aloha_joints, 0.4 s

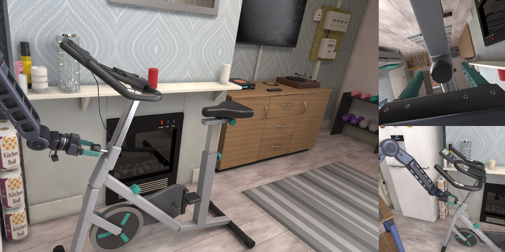R joints -91 63 -11 91 -112 47 -20, 406 787 749, 79 49 -37, -52 85 2, 88. Camera 745 -347 1335, 5 93 -36, 99 -1 12
[-1.593, 1.107, -0.197, 1.586, -1.949, 0.819, -0.349, 0.80]

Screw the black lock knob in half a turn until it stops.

[-1.570, 1.140, -0.207, 1.534, -1.965, 0.793, -0.379, 0.80]
